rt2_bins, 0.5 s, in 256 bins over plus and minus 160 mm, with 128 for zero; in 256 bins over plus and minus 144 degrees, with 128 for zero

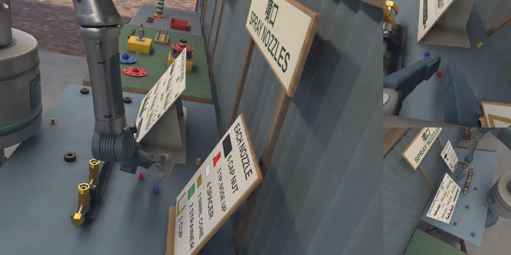R 476 -238 877, 43 62 -66, 85 -52 7, 16. Base. Camera 317 -1025 1460, 29 83 -48, 96 -24 16

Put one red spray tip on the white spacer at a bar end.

0 128 128 108 128 128 128 209 128 128 128
